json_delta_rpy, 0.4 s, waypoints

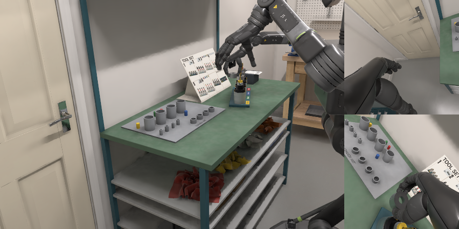R 451 -403 209, 0 1 -100, 100 2 0, 35, tips 15 20 124, 24 69 125, 7 70 125, -10 43 56, -22 41 51. L 406 291 422, 0 0 -100, -97 -25 0, 96, tips 15 12 123, 21 -106 124, 4 -106 125, -13 -107 122, -28 -104 102. Base. Camera 362 1362 668, 23 -90 -37, -97 -23 -5

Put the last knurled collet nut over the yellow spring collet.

{"right": {"position": {"x": -38.4, "y": -63.7, "z": 19.9}, "rotation": {"roll": -0.4, "pitch": 0.3, "yaw": 0.0}, "grip": 0.20, "thumb": {"thumb_x": 1.0, "thumb_y": 15.0, "thumb_z": -3.0}, "index": {"index_x": -1.0, "index_y": -6.6, "index_z": -1.4}, "middle": {"middle_x": -0.4, "middle_y": -8.5, "middle_z": -2.7}, "ring": {"ring_x": -0.1, "ring_y": 0.3, "ring_z": -0.2}, "little": {"little_x": 0.7, "little_y": -0.8, "little_z": 0.7}}, "left": {"position": {"x": -0.6, "y": -0.2, "z": 0.4}}}
